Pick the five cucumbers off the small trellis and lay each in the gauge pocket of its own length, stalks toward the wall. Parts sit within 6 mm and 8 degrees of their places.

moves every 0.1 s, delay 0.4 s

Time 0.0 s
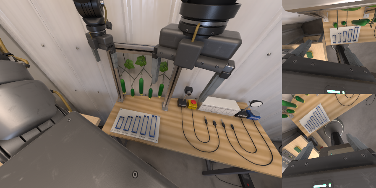C548 R523543291500600500585500448110e570468241 L458561355500600500585500448110e408482317

hold
R500498500 L500498500
R500493500e500493500 L500493500e500493500
R500486499e500485500 L500486500e500485500
R500479499e500479500 L500479499e500479500
R500474499e499477498 L500474499e501477498
R500472500e498477497 L501472499e501476498
R500476500e499478498 L500475500e501477499
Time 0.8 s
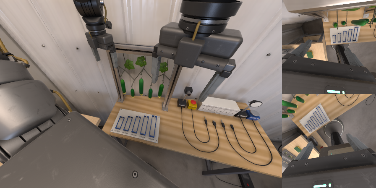C548 R523543291500600500585500448110e570469241 L458561356500600500585500448110e408483316

R500479500e500479500 L500478500e500478500
R500479500e500478500 L500479500e500478500
R500479500e500478500 L500479500e500478501
R500479500e501478501 L500479500e500478501
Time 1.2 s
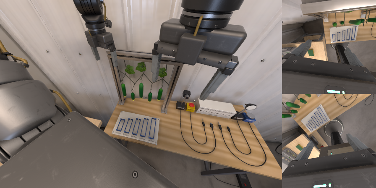C548 R523541291500600500585500448110e569468240 L458560355500600500585500448110e408482316

R500478499e501478501 L500478499e500478501
R501477499e500478500 L500477499e500477500
R501477500e500478500 L500477500e500478500
R500478500e500478500 L500478500e500478500
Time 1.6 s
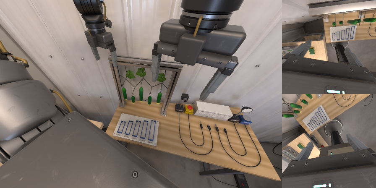C548 R523541291500600500585500448110e569468240 L458560355500600500585500448110e409482316

R500482500e501479502 L501482500e499480502
R500488500e503483504 L500488500e499484503
R500495500 L500495500
hold
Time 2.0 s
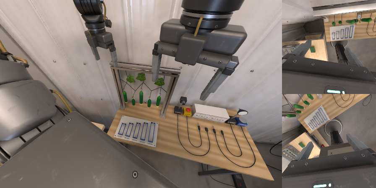C548 R523541291500600500585500448110e569469240 L458560356500600500585500448110e408482316

hold
hold
hold
hold
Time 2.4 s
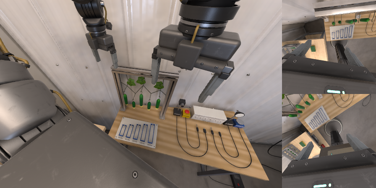C548 R523543291500600500585500448110e570468241 L458562356500600500585500448110e408482317

B500500505
B500500514
B500500524
B500500532
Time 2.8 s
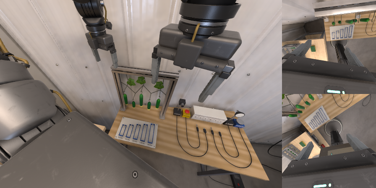C548 R523543291500600500585500448110e570468241 L458561356500600500585500448110e408482317

B500500541
L498500499 B500500549
B500500557
R499500500 L499499499 B500500562
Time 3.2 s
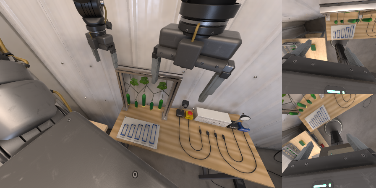C548 R523543291500600500585500448110e570468240 L458561356500600500585500448110e409482317

B500500568
B500500572
L499500500 B500500576
B500500579
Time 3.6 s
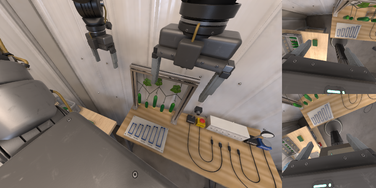C548 R523543291500600500585500448110e570468239 L458561355500600500585500448110e410482318

L499500499 B500500581
B500500581
R500499499 B500500582
B500500580
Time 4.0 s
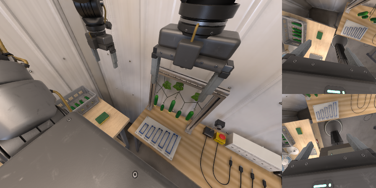C548 R523543291500600500585500448110e570468239 L458561355500600500585500448110e411482319

B500500576
B500500573
B500500568
R501500499 B500500562
